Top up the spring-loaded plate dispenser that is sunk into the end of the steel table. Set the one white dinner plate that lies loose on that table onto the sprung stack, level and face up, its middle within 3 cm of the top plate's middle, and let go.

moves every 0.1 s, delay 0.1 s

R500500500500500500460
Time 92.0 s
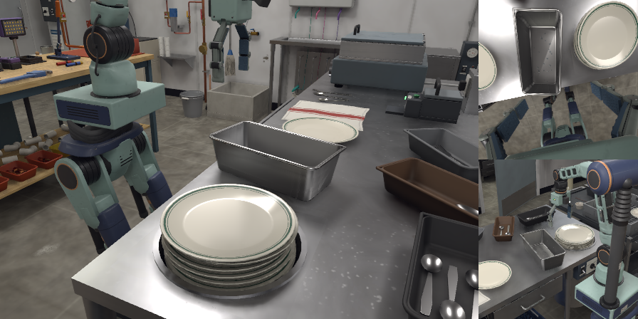C526 R496549463499600500463500407138e428453511

R503501503500501500460
R508502509501502499460
R515504517502505497460
R521506524504509495460
R524508529505512493460
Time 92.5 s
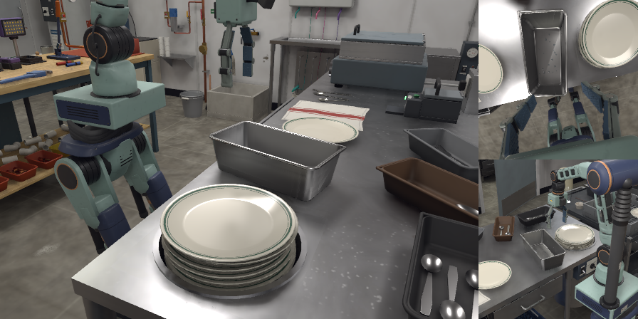C526 R501550468502600503457503410099e429453511

R526509532506513492460
R525510534506514492460
R523511535506515492465
R521511535506515491500
R520511535505515491500
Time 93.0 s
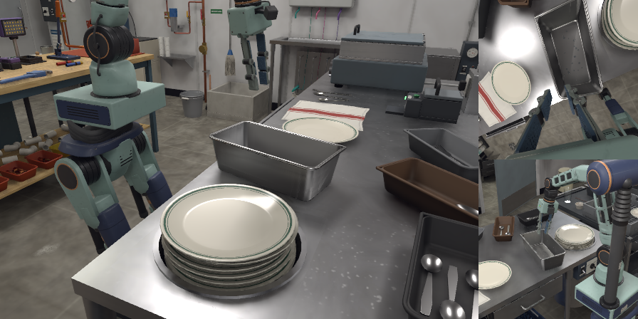C526 R515556489520597511435522428028e429452514

R518512536505515491500
R516514536505515491500
R514515536505515491500
R512516536505515491500
R510517535504515491500
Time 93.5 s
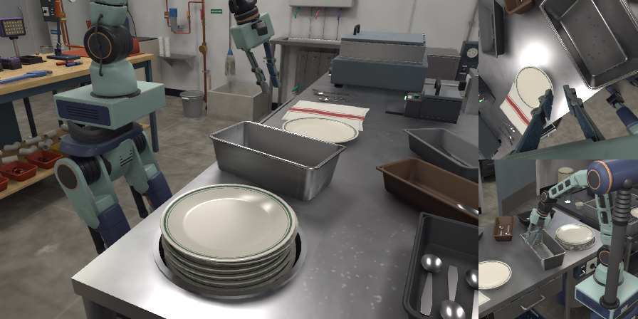C526 R523564507537592511423538449028e426451518

R508517535504514491500
R506518535504514491500
R504520534504515491500
R502520533504515491500
R501520532503515491500
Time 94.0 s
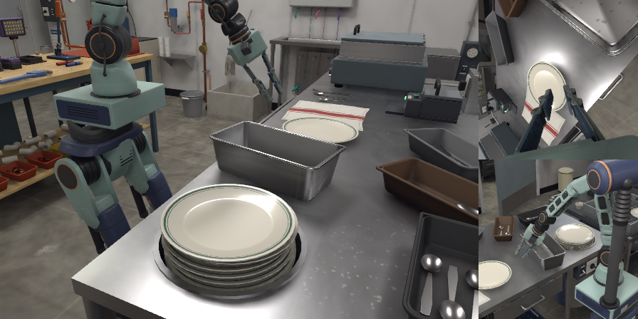C526 R526575528556583504420555478028e429452523

R501521532503515490500
R500522531503515490500
R500522528503514490500
R499523528502514490500
R500523527502514490500e536522530
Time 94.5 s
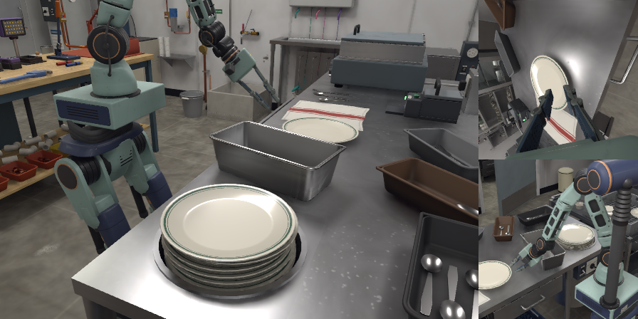C526 R526587543568573492427569501028e441456530

R501521524502512491500e533524532
R500519520502509493500
R500515515501505496500
R501510510
hold
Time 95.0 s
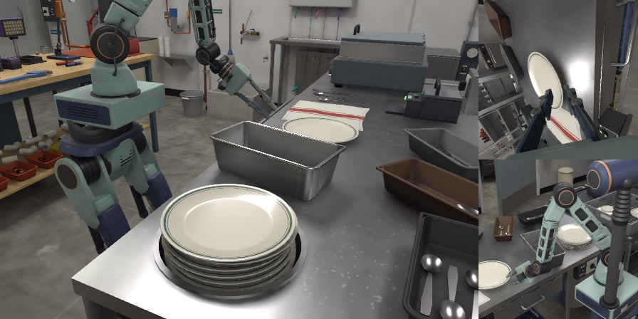C526 R525597554574564481438577516028e458469546

hold
R500500499500500500500
R500500500
R500501500
R502506500500500497500
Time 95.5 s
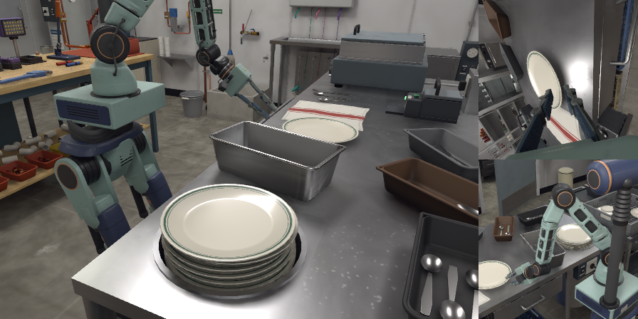C526 R526598554574564481438577516028e458469546

R504512499498500494500
R507518498496500490500
R510519498496500486500
R514518497496499484500
R517513496496499485500
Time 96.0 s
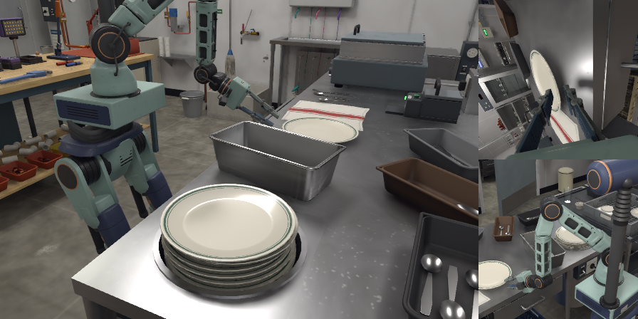C526 R531606553586547478455589511028e472487556

R519507494497500490500
R520503494499500495500
R518501495
R516501495
R513501496
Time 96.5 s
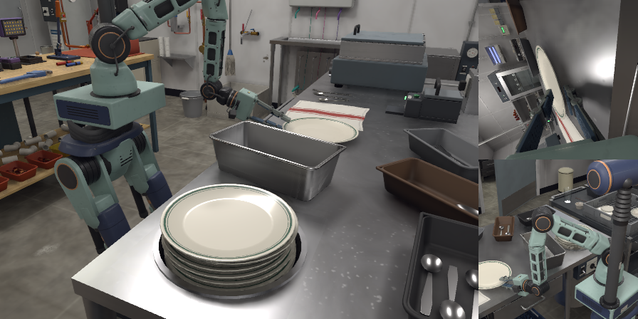C526 R541609551590537477464593509028e477495557

R510501497
R506501498
hold
hold
R501500500500500500472
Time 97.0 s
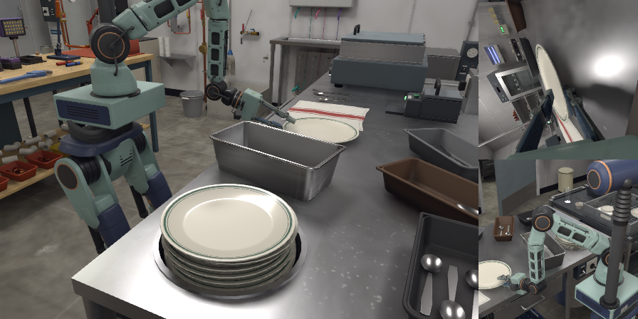C526 R543609550590538478464593509027e477495556

hold
hold
hold
hold
hold
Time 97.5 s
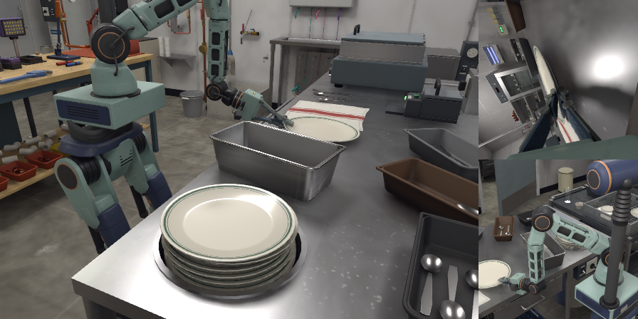C526 R543609550590538478463592510003e477495556

hold
hold
hold
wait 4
R499498500
hold
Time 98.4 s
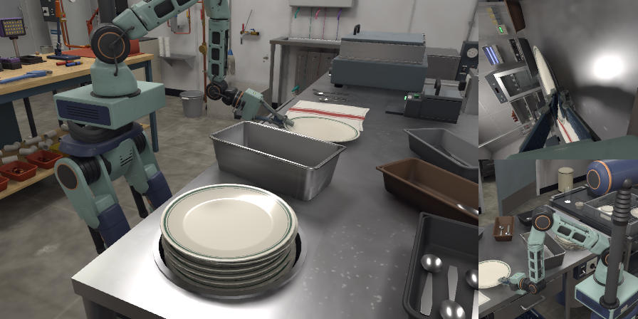C526 R543609550589539478462592510003e477495555

hold
hold
R500490500
R499480499
R498469497
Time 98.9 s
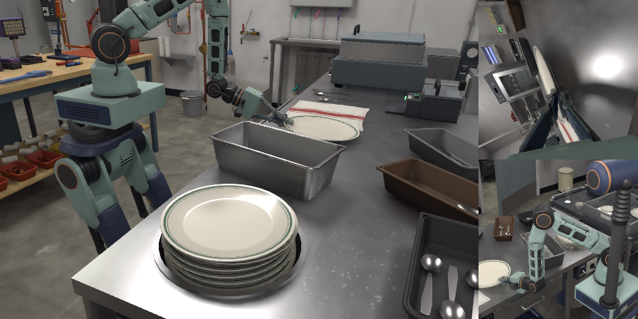C526 R543605550589540478461592510003e475490554

R497462495
R497466495
R497476495
R499489497
R500495499
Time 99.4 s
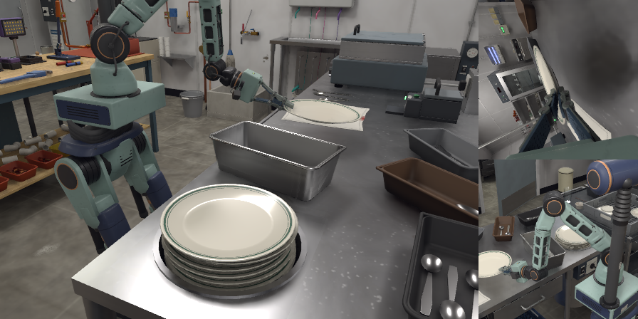C526 R542591547589540478462592510003e467478549

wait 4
R500499500
hold
hold
hold
R499495493
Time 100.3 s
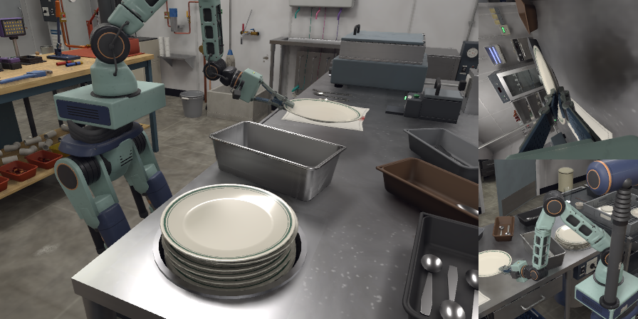C526 R542591547589539478462592510003e467478549

R498490484499501498500
R497485471500502498500
R497482462500504497500
R497481453499506497500
R496481451499507498500
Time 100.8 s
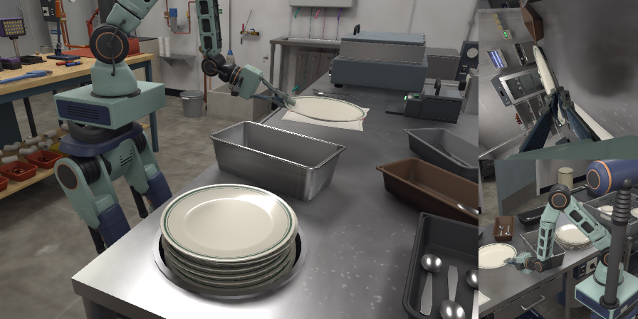C526 R541584531588540474462592512003e462471540

R494482449500507498500
R493482448500507497500
R492485449499507498500
R490486450499506498500e488489484
R488487449499506498500e488490483
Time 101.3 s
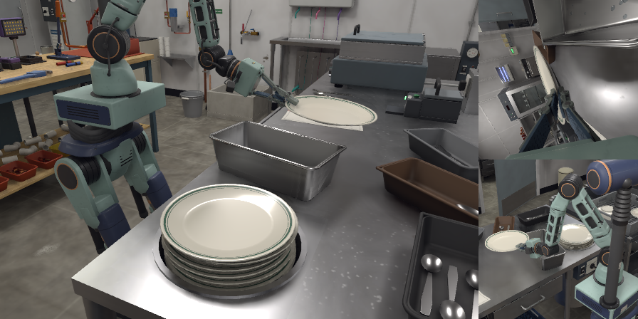C526 R538576502584541465462591517003e454463527

R487488449499506497500e490492482
R485489449499506497500e491493482
R483490450499506498500e491493483
R481491450499506498500e491493483
R479493451499505498500e492495482
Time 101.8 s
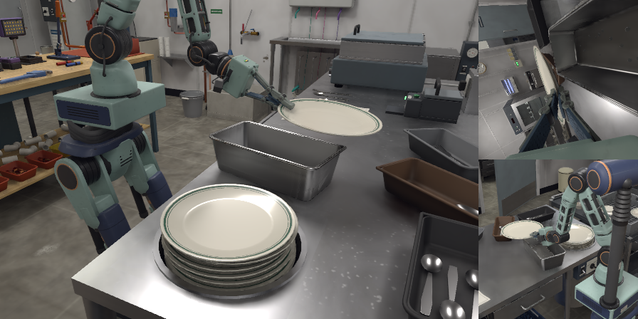C526 R530571474580542458464591521003e447459516

R477495453498504498500e493497482
R475495453498504498500e494497482
R473497454499504498500e495498482
R471498455499504498500e496499481
R468501457498504498500e497502479
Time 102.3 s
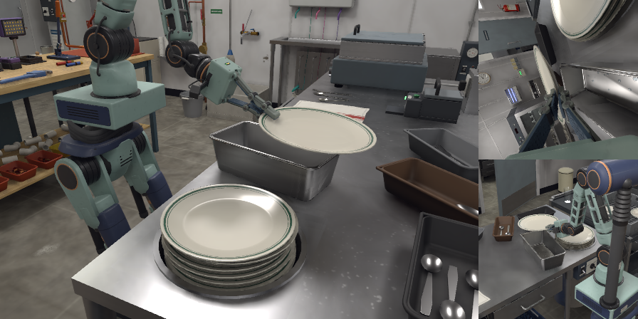C526 R518570451578543454464590524003e443458508

R466502460498504498500e498504478
R464505461e499505476
R462507463499503499500e500507474
R460510466e501508472
R460511469e503512470
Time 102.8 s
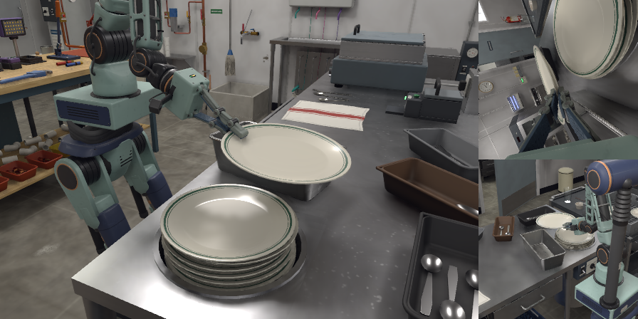C526 R496574427575543451465590525003e440462492

R459516472498502499500e503517467
R459520474e502520463
R462523479e503523461
R467524484e503525463
R478521490e504522472
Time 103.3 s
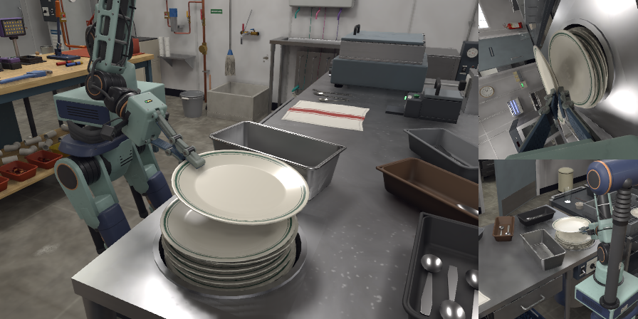C526 R475587414575543450465590526003e441473472

R487514495e503516481
R494506498e502508490
Re501503496
hold
hold
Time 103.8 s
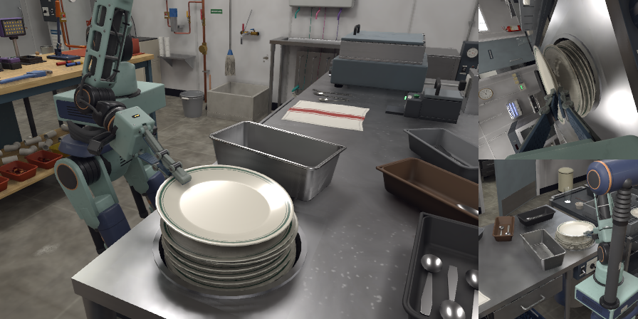C526 R472591412574544449465590526003e442478468

R501503501
R503507501499499497500
R503509500
R502507500
R500505501
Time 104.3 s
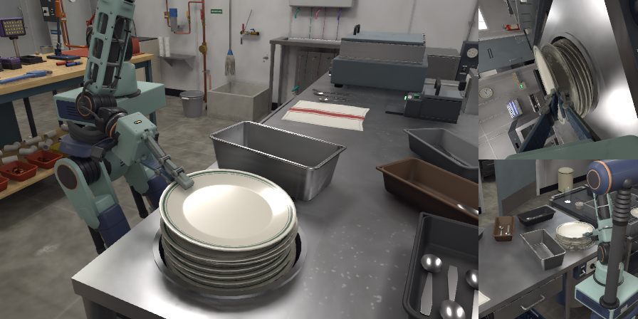C526 R473595412575543450465590526003e443482464

R500504500500500500515
R500503500
R500501501
hold
hold
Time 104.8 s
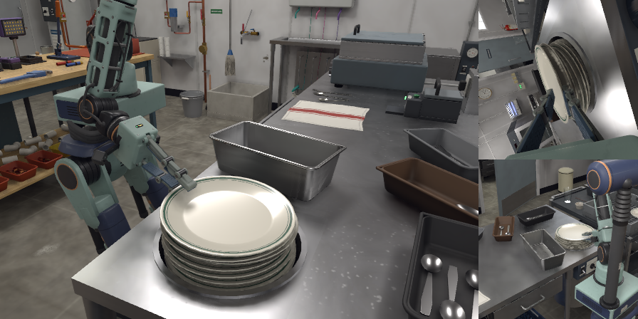C526 R473596412575543450465590526021e444483464

hold
hold
R500499500504500506500
R501498500509500513500
R500496502511500515500
R498496502511500515500e494472532
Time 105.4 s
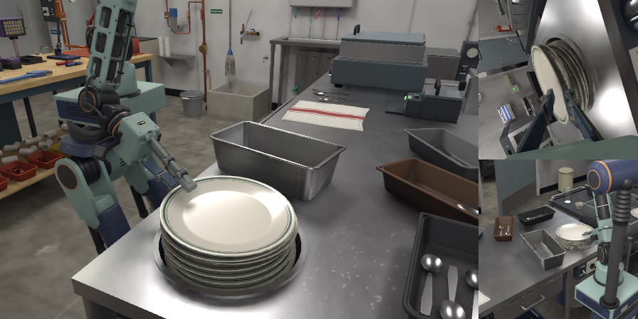C526 R474596412569556454454583533021e442473473

R496498503511500515500e494478527
R496498503510500514500
R494499504507500510500
R493500504504500506500
R493501505
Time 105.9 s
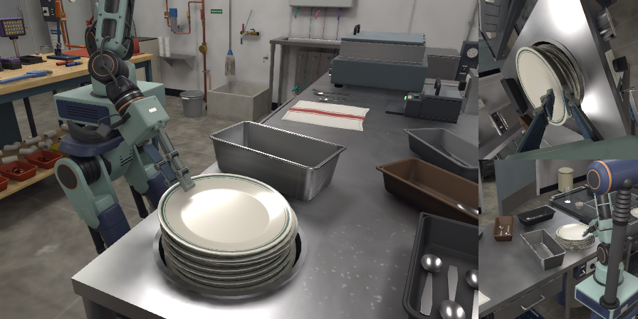C526 R471595414553578466437563545021e439465483

R493501505500500501540
R490501507500500500540
R487499510500500500540
R480496515500500500540
R475491518500500500532
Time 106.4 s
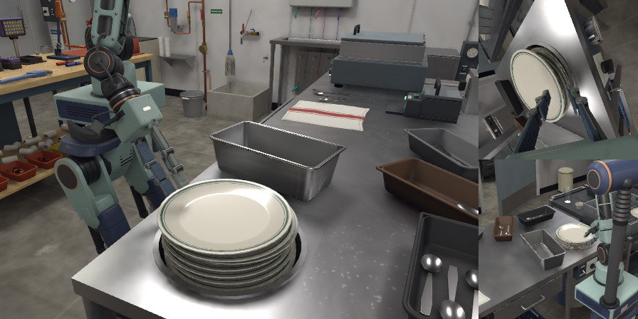C526 R465595418551579466436562546055e435463485

R473484518
R476479517
R482480512
R490484507
R496491503
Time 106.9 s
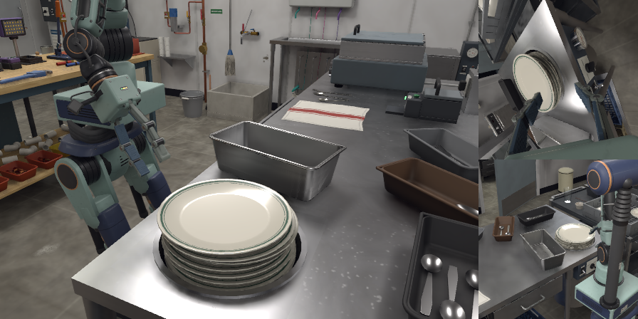C526 R453585426551579466436562546080e423455495

hold
hold
hold
R500500500
hold
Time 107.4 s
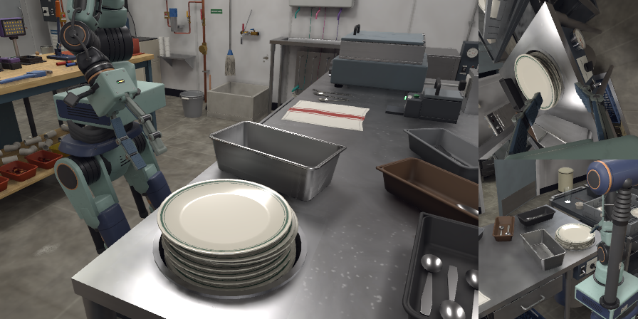C526 R452584426551579466436562546080e422454496

hold
hold
hold
hold
hold
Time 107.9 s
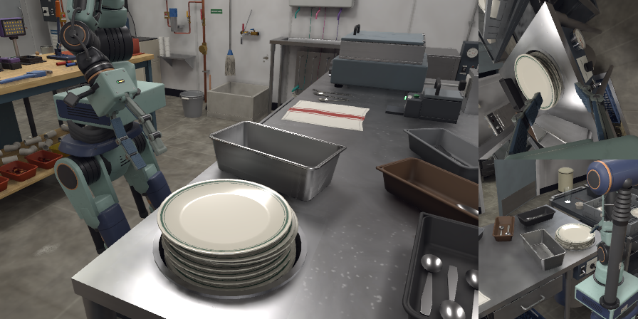C526 R452584426551579466436562546080e422454496

hold
hold
hold
hold
hold
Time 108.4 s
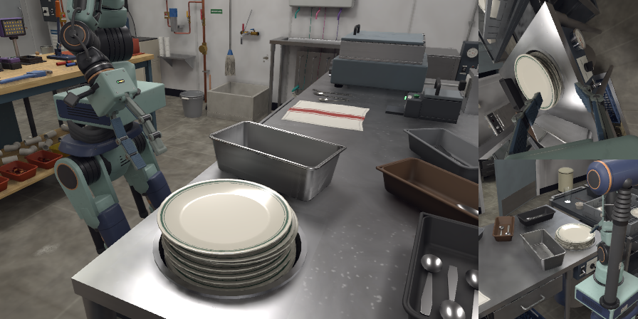C526 R452584426551579466436562546080e422454496

done
